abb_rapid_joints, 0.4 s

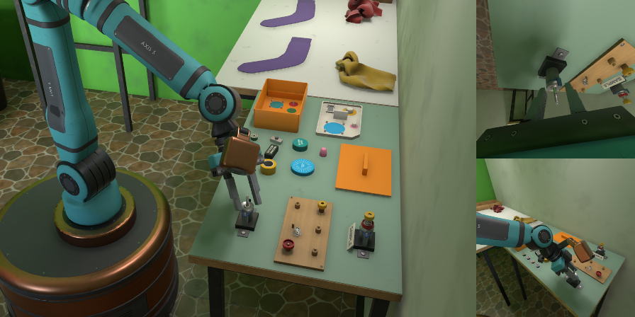R joints 21 -6 122 -37 35 58, 608 -296 61, 36 -51 -78, 82 58 0, 36. Camera 734 -1123 804, -14 79 -60, 98 18 0
MoveAbsJ [21.3,-5.8,121.8,-36.5,35.5,58.4], vmax, fine, tool0;
g_MoveTo 36.2;

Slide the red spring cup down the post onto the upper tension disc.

MoveAbsJ [21.4,-6.7,119.6,-34.5,37.7,55.2], vmax, fine, tool0;
